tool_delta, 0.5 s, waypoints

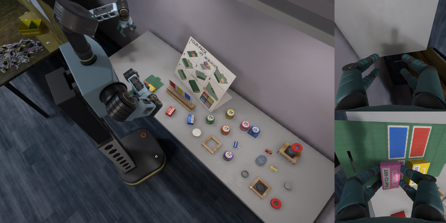R -264 1208 823, 18 98 6, 72 -17 67, 37, tips 19 -26 130, 19 27 130, -19 27 131, -19 -26 131. L -350 966 1172, -14 97 22, -85 0 -52, 47, tips 19 32 131, 19 -32 131, -19 -32 131, -19 32 131. Base. Camera 1233, -7 87 48, 100 8 0

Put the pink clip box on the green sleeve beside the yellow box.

R500500502500500500509t500495500i500505500m500504500r500494500 L500500500500500500501t500500500i500500500m500500500r500500500 B500500500
